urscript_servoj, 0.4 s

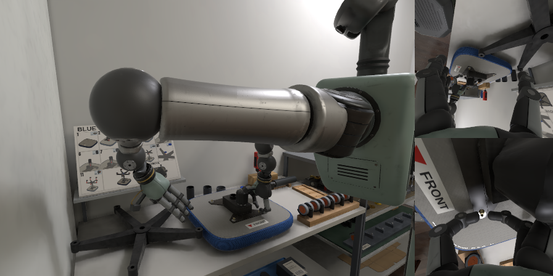R joints 101 18 -133 117 -56 -18 -152, 440 -132 77, 19 -9 -98, 89 -40 20, 13, tips 0 -16 129, 23 102 129, 0 14 130, -23 103 129. L joints 110 67 -122 102 -51 29 -42, 523 291 223, 7 -54 -84, 99 13 0, 126, tips 0 76 145, 23 -74 147, 0 -74 147, -23 -74 147. Torso joints 628. Base. Camera -57 690 568, 69 -70 -17, -71 -70 -2
servoj([1.7630, 0.3106, -2.3171, 2.0484, -0.9722, -0.3100, -2.6482]) # right
rq_move(229) # right
set_thumb([0.000, -0.016, 0.129]) # right
set_index([0.023, 0.102, 0.129]) # right
set_middle([0.000, 0.014, 0.130]) # right
set_ring([-0.023, 0.103, 0.129]) # right
servoj([1.9171, 1.1690, -2.1335, 1.7734, -0.8889, 0.5025, -0.7336]) # left
rq_move(0) # left
set_thumb([0.000, 0.076, 0.145]) # left
set_index([0.023, -0.074, 0.147]) # left
set_middle([0.000, -0.074, 0.147]) # left
set_ring([-0.023, -0.074, 0.147]) # left
set_torso([0.628])
set_base([0.000, 0.000, 0.0000])

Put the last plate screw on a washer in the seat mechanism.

servoj([1.7403, 0.3051, -2.3263, 2.0319, -0.9603, -0.3256, -2.6571]) # right
set_thumb([0.000, -0.016, 0.128]) # right
set_index([0.023, 0.103, 0.129]) # right
set_ring([-0.023, 0.102, 0.129]) # right
